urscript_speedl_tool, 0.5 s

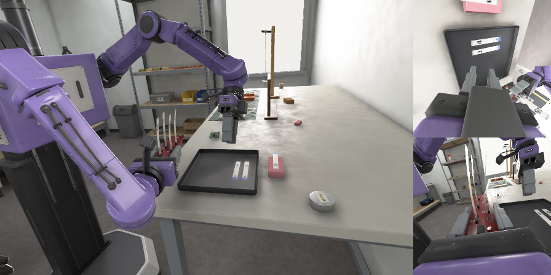R -127 241 529, 13 0 99, 99 0 -13, 49. L 45 256 621, -17 86 -48, -40 -51 -76, 28. Camera 330, -3 37 93, 100 9 0

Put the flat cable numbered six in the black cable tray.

speedl(in_tool([0.000, 0.000, 0.000, 0.00, 0.00, 0.00]), a=5) # right
rq_move(149) # right
speedl(in_tool([-0.082, 0.106, -0.071, 0.33, -0.31, 0.96]), a=5) # left
rq_move(179) # left
